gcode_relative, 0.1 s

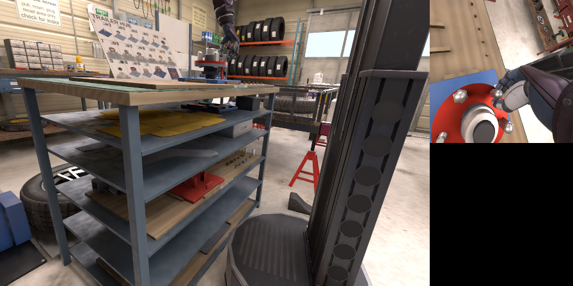R 382 -185 984, 35 13 -93, -87 -32 -38, 19, tips 13 24 104, 20 55 105, 5 55 105, -9 34 55, -18 33 50. Base. Camera 131 707 891, 28 -91 -30, -95 -31 5

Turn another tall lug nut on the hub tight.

G91 G1 X0.4 Y0.2 Z-0.1 A0.1 B0.0 C-11.2 S1.2
